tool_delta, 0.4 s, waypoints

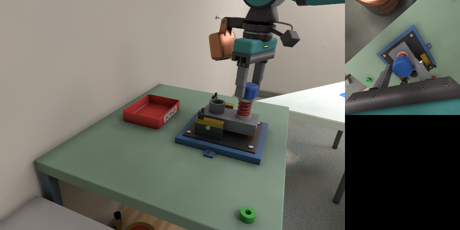R 192 200 580, 0 100 -1, -73 -1 -68, 59. Camera 1190, 2 43 90, 100 -4 0

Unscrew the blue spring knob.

R500500499501500620500
